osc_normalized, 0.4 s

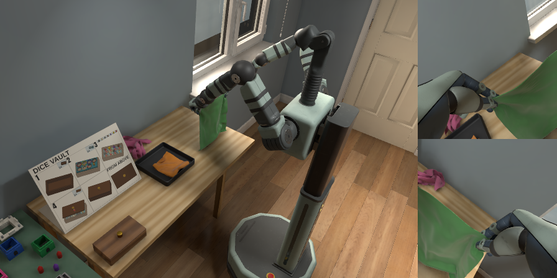R 526 -127 247, -3 36 -93, 100 7 -1, 0, tips 12 36 105, 19 42 105, 2 40 106, -10 38 102. L 534 98 249, -2 -34 -94, -100 7 -1, 0, tips 12 -40 104, 22 -43 106, 2 -39 105, -8 -36 47. Base. Camera -263 1276 1194, 41 -67 -62, -82 -57 8

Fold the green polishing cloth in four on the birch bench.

[0.109, 0.002, -0.124, 0.000, 0.000, 0.000, 1.00, 0.000, 0.000, 0.000, 0.000, 0.000, 0.000, 0.000, 0.000, 0.000, 0.000, 0.000, 0.000, 0.112, -0.002, -0.130, 0.000, 0.000, 0.000, 1.00, 0.000, 0.000, 0.000, 0.000, 0.000, 0.000, 0.000, 0.000, 0.000, 0.000, 0.000, 0.000, 0.000, 0.000, 0.000]
